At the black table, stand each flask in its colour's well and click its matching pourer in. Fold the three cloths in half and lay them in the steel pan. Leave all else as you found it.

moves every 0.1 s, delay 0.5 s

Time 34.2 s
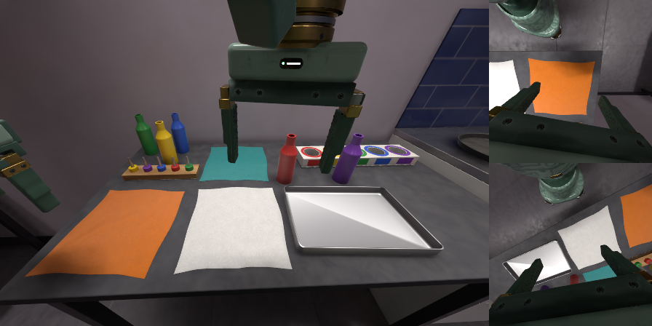C534 R516535296500600500402500519110e580495268 L414554295500600500402500520110e384496229

hold
B501501502
B504503507
L500500500 B508507514
R499500501 B512510522
B516513528
B519516534
B521519539
B523520542
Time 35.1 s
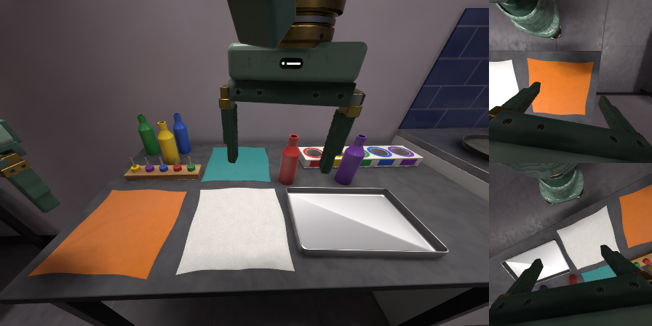C534 R516535296500600500402500519110e581495267 L414554295500600500402500520110e385496229

B525521544
B525522546
B525522546
B525521544
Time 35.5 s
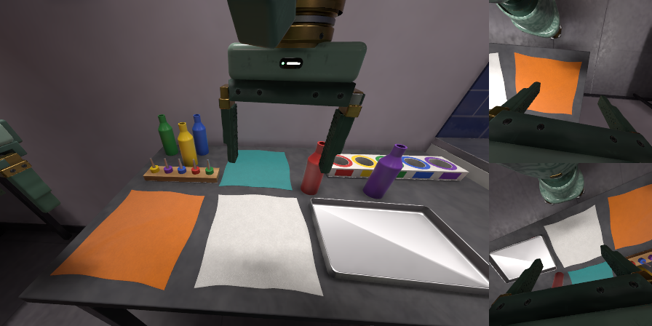C534 R516535296500600500402500519110e580495268 L414554295500600500402500520110e384496229

B523520542
B521518538
B519516533
B515513527
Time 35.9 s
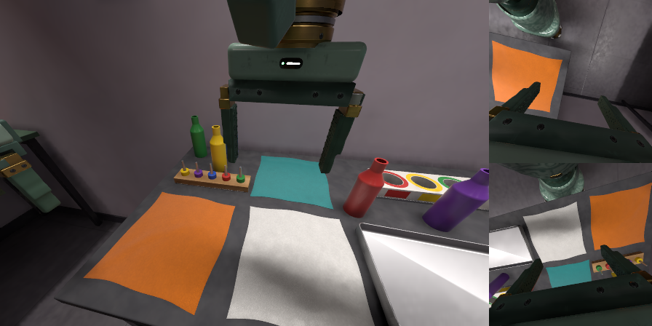C534 R516536296500600500402500519110e582495265 L415554295500600500402500520110e386496229

B511509520
B507506513
B504503506
hold
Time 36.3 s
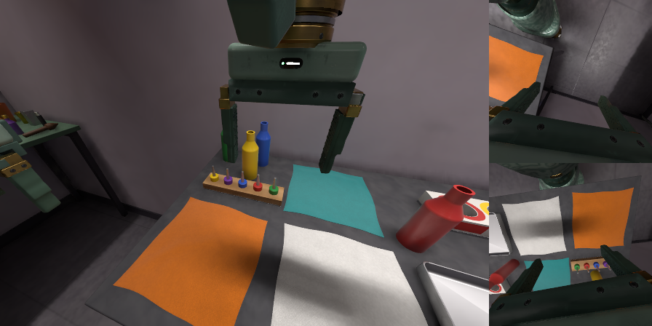C534 R516535296500600500402500519110e582495265 L415554295501600500402501520110e386496229

hold
hold
hold
hold
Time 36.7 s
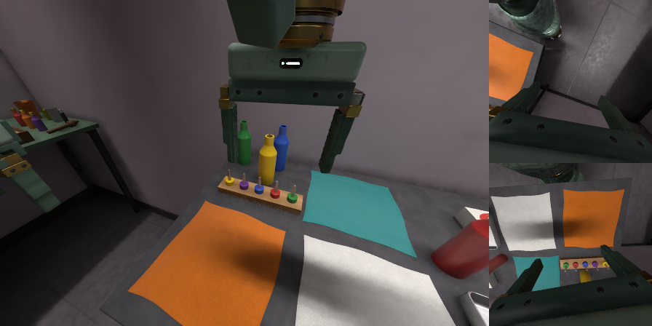C534 R516535296500600500402500519110e581495267 L415554295500600500402501520110e385496229

hold
R501500500500502500500
R503500501501504501500
R505500502502507502500
R508500503502510502496
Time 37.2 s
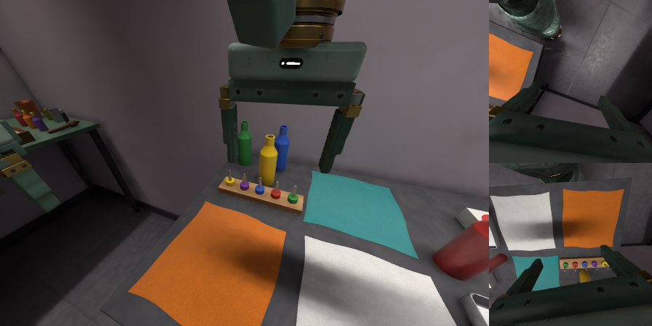C534 R516535296500600500402500519110e580495268 L415554295500600500402500520110e385496229

R510500504502513502500
R511501505503516503500
R512501505504517503500
R513501506503518503496
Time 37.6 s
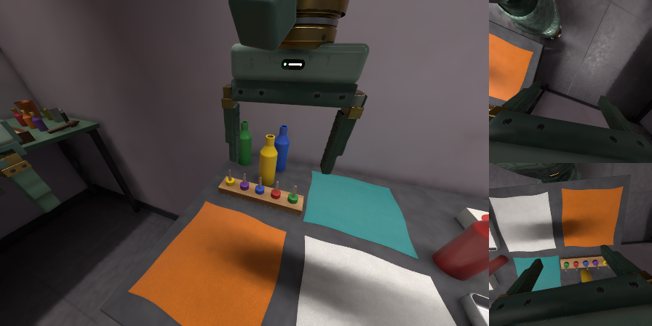C534 R516536296500600501402499522110e581496268 L415554295500600500402500520110e385496229

R513500506503518503500
R513501506504517503500
R513500506504517503500
R514500506503517504496
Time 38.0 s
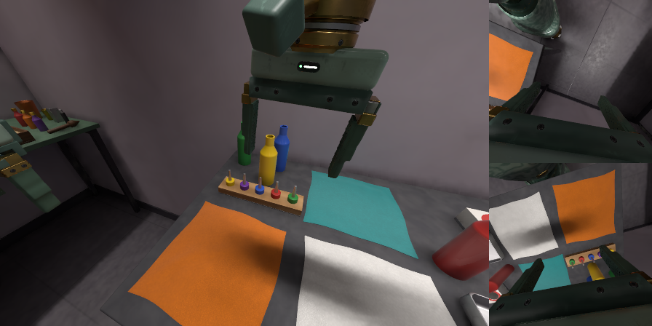C534 R521536298496600505410494543106e586497267 L415554295500600500402501520110e385496229

R513501506503517504500
R513501506504518503500
R513500506504518503500
R513500505503517503496
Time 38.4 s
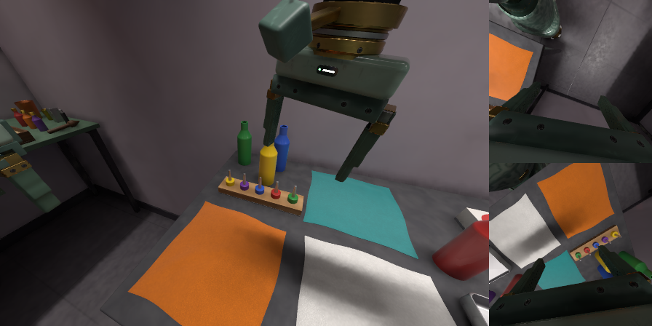C534 R526537301493599512424487564102e593499266 L415554295500600500402501520110e385496229

R514501505503517503500
R514501506503518503500
R514500506504518503500
R514501506504517503496
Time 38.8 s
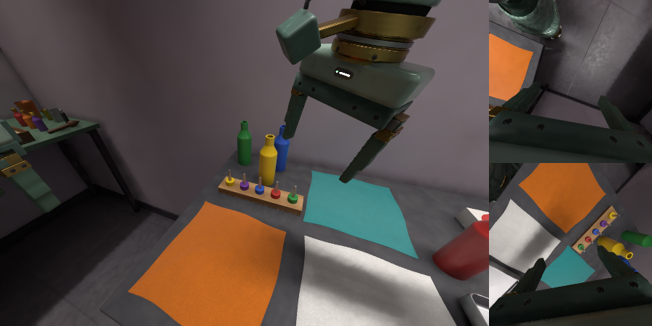C534 R531537304492598518442481579098e599501264 L415554295500600500402500520110e384496229

R514501505503517503500
R514501506503518503500
R513500506503517504500
R512500506503517505496
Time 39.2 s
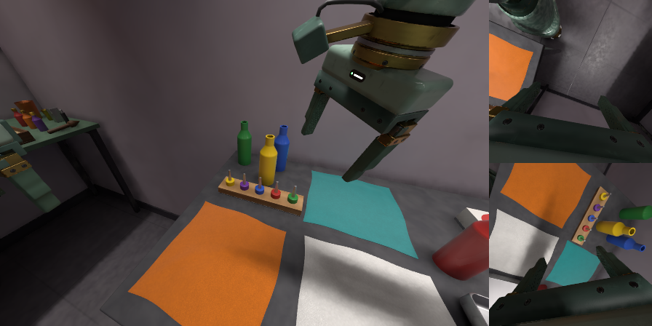C534 R538538307493597525468474591094e603503262 L415554295500600500402500520110e384496229

R511500506503517506500
R510501507503516507500
R509501507503515508500
R509500507503515509496
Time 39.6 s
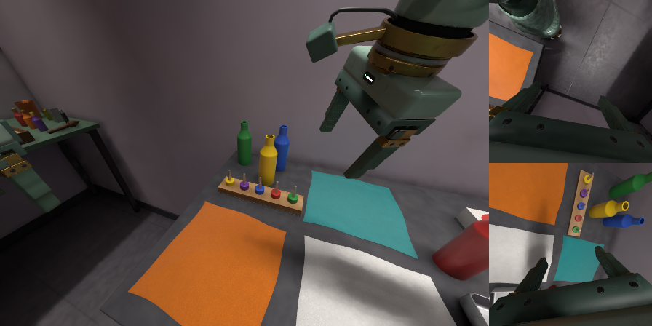C534 R544538309496595531494468595090e607504260 L415554295500600500402500520110e384496229

R509500507503516509500
R509500507504515509500
R509501507503515509500
R509500507503515509496
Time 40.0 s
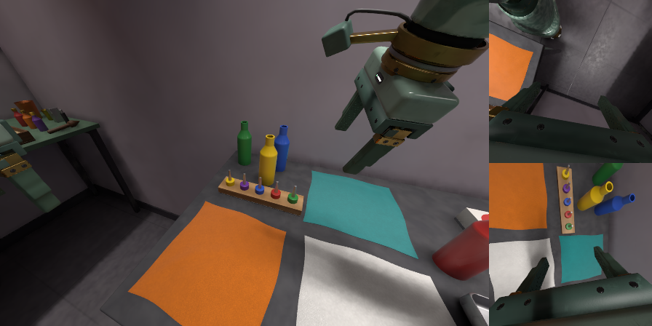C534 R548539312495593536521465591086e611506258 L415554295500600500402500520110e385496229

R508500507503516509500
R508501507503516509500
R509500507503515509500
R510500507503515509496
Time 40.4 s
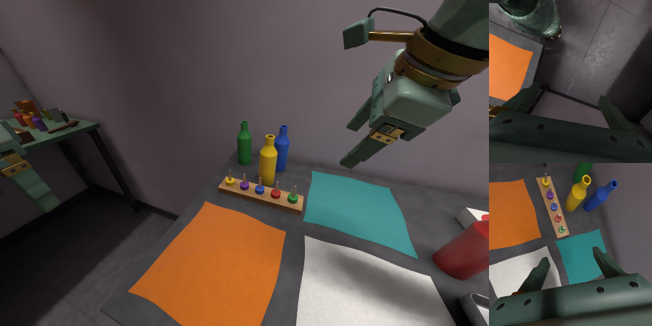C534 R552539315492590542545466582082e615511257 L415554295500600500402500520110e385496229

R509500507503515509500
R509501507503515509500
R509500508503516509500
R510500507503516509496
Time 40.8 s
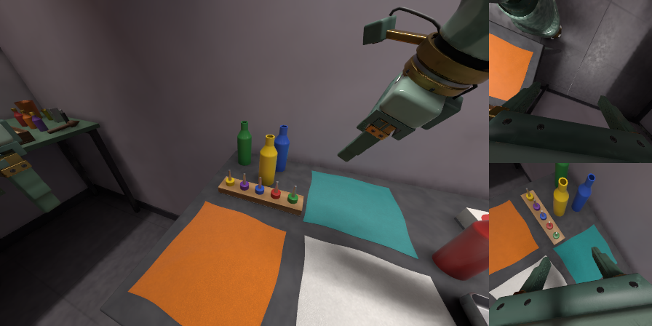C534 R556539319490587548568470568078e618514256 L415554295500600500402500520110e385496229

R510500507503516509500
R510500507503515509500
R509500507503515509500
R509501507503515508496
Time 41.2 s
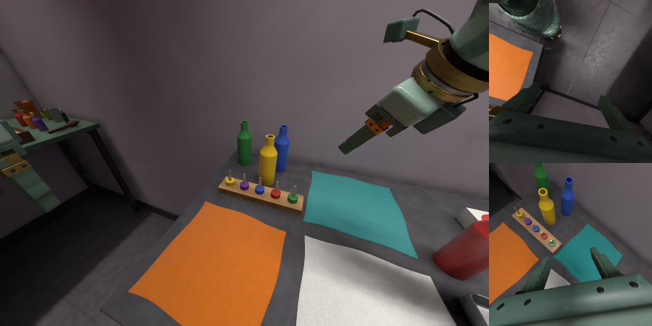C534 R559540322490584553582477552074e621518255 L415554295500600500402500520110e385496229

R508500506503513507500
R506500504503510506500
R505500503502507504500
R503500502501505502500
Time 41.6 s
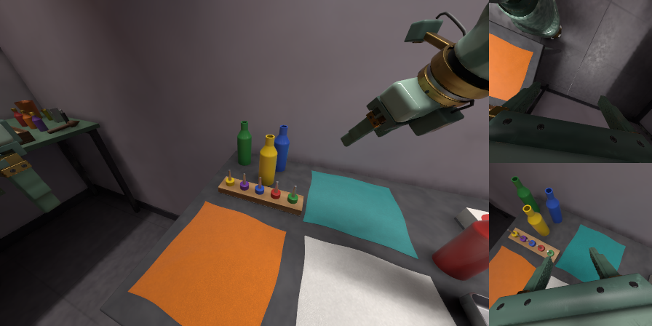C534 R564540325492580559596489527070e623521254 L415554295500600500402500520110e384496229

hold
hold
hold
hold
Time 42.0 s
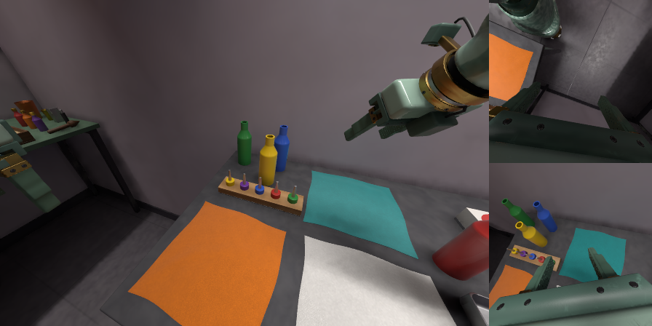C534 R567540328495577564600499510066e624523254 L415554295500600500402500520110e384496229

hold
L500500500
L499500502501499498500
L498501505502498495500e491511500
L497502508503497493500e486518501
L497504511504496491500e484522502
L498505514505496489500e482527504
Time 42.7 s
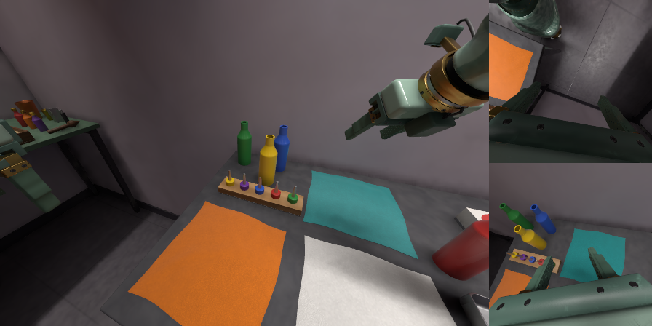C534 R568540328496577564600500507066e624524254 L415554295500600500402500520110e385496229

L500506518505496488500e480533508
L502508521505496486500e480538512
L505511525505496484500e481543516
L509511528504496484500e484546522
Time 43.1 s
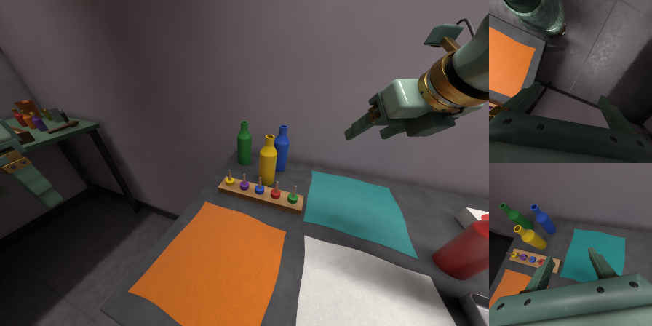C534 R568540328496577564600500507066e624524254 L414555297507600502402506517110e381500229

L515511531503497484500e488547529
L522511535503499483500e493547535
L530510537502501484500e499545542
L539508538501502485500
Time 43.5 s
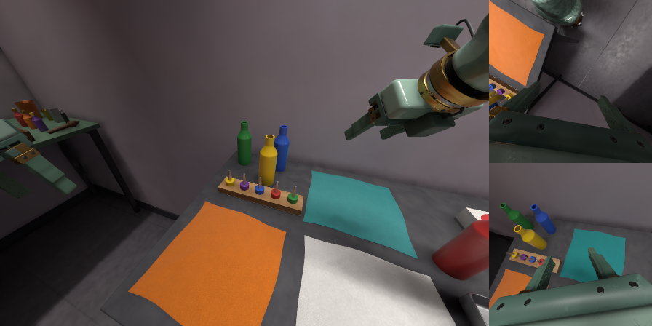C534 R568540328496577564600500507066e624524254 L414558305525596510404523512110e373514233

L548505539501503487500e514536553
R501500499500500501500 L556501538501505489500e522528556
L562497536502507493500e529517558
L565496533503508498500e536508558
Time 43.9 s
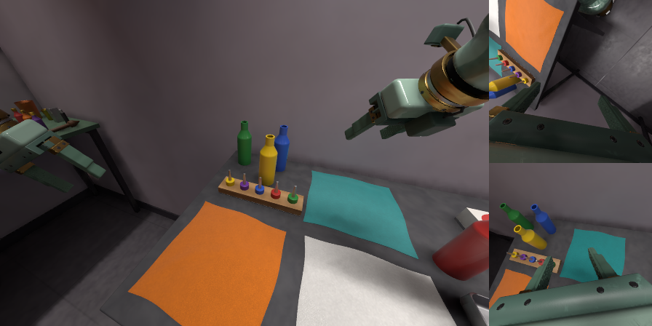C534 R568540328496577564600500507066e624524254 L420562318547587516412546510110e368534245

R500499500 L568494530505509503500e542498556
L569491525506509506500e546488551
L568487520508509509500e550480545
L565484516510508511500e550474537
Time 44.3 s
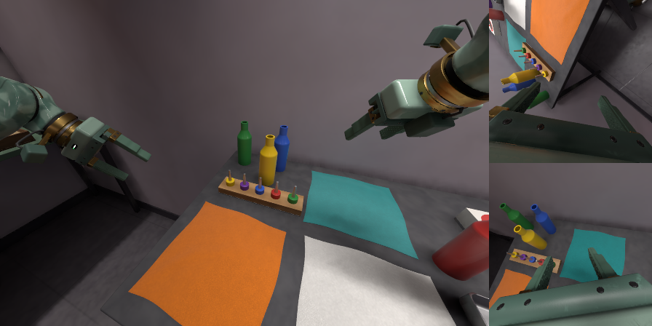C534 R568540328496577564600500507066e625524254 L440565335564576513423562515110e374550268

L562482511511507512500e551469530
L556482508512505513500e549468522
L550481506513504513500e548465515
L544480503514503513500e545466509
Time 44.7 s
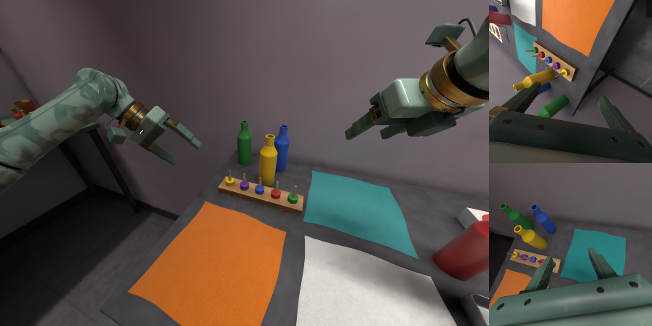C534 R568540328496577564600500507066e625524253 L468562348564577508425560528110e391549292

L538480502514503512500e541468504
L531482501513502511500e535472500
L525484501512501510500e530475497
L519486500510500508500e524480496
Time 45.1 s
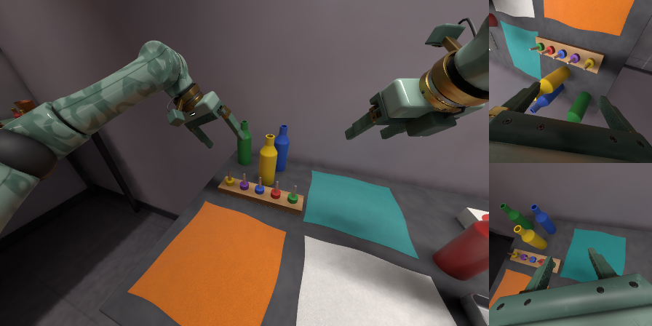C534 R568540328496577564600500507066e624524253 L495556353550586513420540544110e414537306

L514488499508500506500e518485497
L509492500506500504500e512488496
L505495500e507493498
L502497499
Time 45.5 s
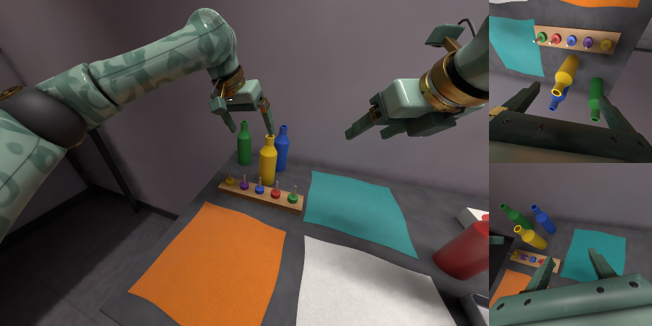C534 R568540328496577564600500507066e624524253 L512548354535590527417516553110e432523308

hold
L500499499501500500500
hold
L500500500500500500495
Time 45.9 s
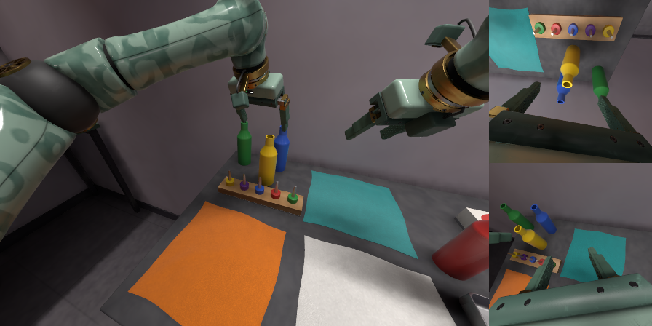C534 R568540328496577564600500507066e624524254 L518544355526589538416501555110e440516306

L500502501
L501505501500501500487
L503508502
L504512504500500500481
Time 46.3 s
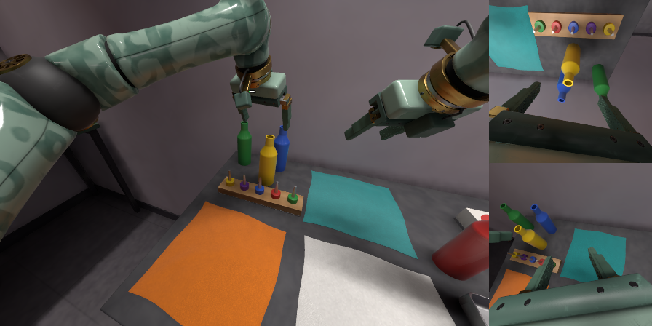C534 R568541328495577564600500507066e625524254 L519543355526588539416500555110e441516306

L506516506500500500500
L507519507501501500485
L507519507
L506518506500500499492
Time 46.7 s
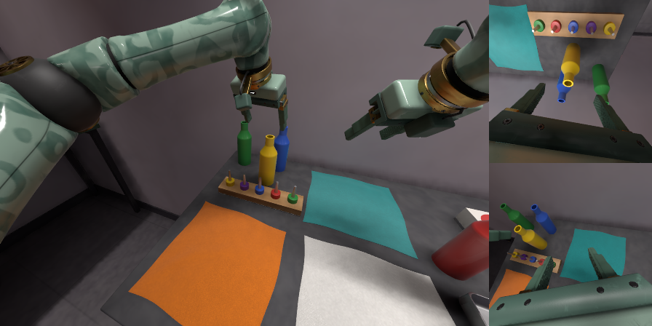C534 R568541328495577564600500507066e625524254 L519544355526588539416500555092e441516307

L505516506
L505513505500500500497
L504510504
L502507503
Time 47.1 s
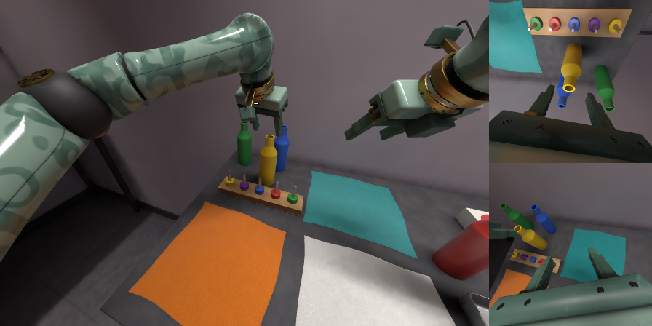C534 R568541328496577564600500507066e625524254 L522551358526588539417500556058e443520308

L501505502
L500503501
L500501500
hold
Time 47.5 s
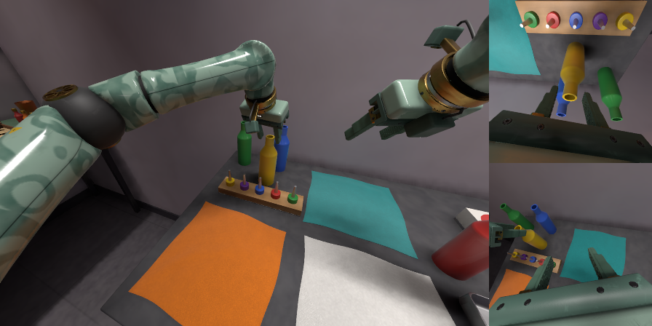C534 R568541328496577564600500507066e625524254 L524558361526588539417500556047e445525310

hold
hold
hold
hold
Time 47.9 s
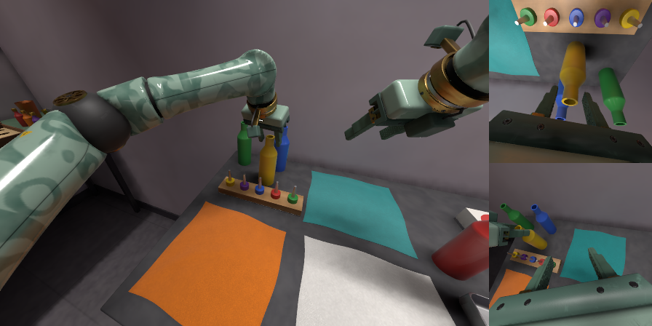C534 R568541328496577564600500507066e625524254 L525561362526588539417500556047e446526310

L499498499
hold
L500499499
hold
L500500499501500500460
L500499499501501500460
L500499499500500500468
hold
L499499499500500500500
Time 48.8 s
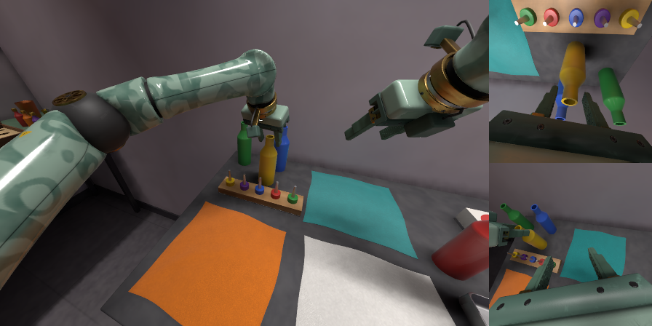C534 R568541328495577564600500507066e625524254 L525561362526588539417500556047e446526310

hold
hold
hold
L500497500
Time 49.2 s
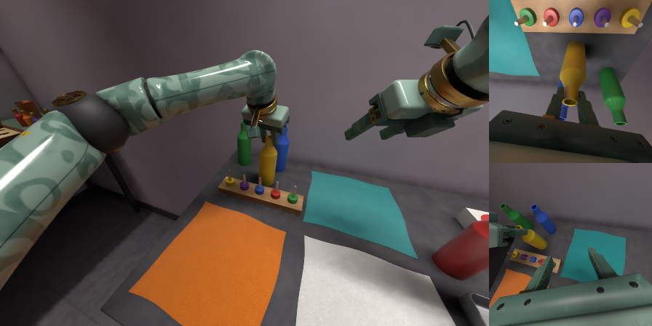C534 R568541328495577564600500507066e625524254 L525561362526588539417500556026e446526310

L500494499
L499488499
L498482499
L496475499
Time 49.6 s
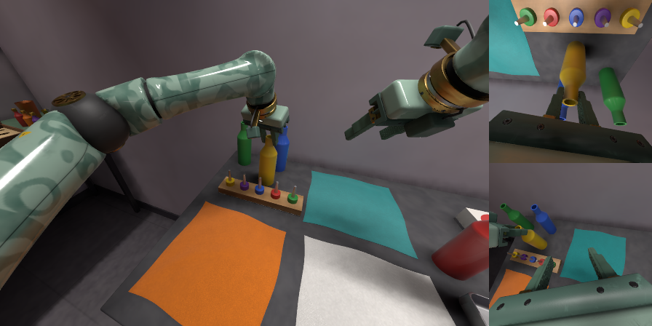C534 R568541328495577564600500507066e625524254 L525561362527588539417500556026e446526310

L493469500
R498499501 L489466500500499500500
R497500504 L483466501
R493501509 L476472501501497499500
